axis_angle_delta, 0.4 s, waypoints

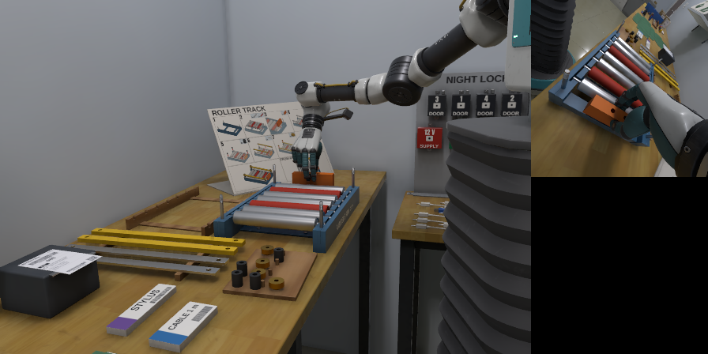R 360 -578 79, 0 2 -100, 35 94 1, 18, tips 15 29 124, 24 62 126, 7 62 125, -10 43 56, -22 42 51. Base. Camera 449 731 380, 4 -97 -22, -100 -3 -4

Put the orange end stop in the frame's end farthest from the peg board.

position: -0.1 -0.1 -0.1; gripper: 2.6; thumb: 0.0 -0.5 0.0; index: 0.0 0.5 0.0; middle: 0.0 0.5 0.0; ring: 0.0 0.0 0.0; little: 0.1 -0.1 0.0
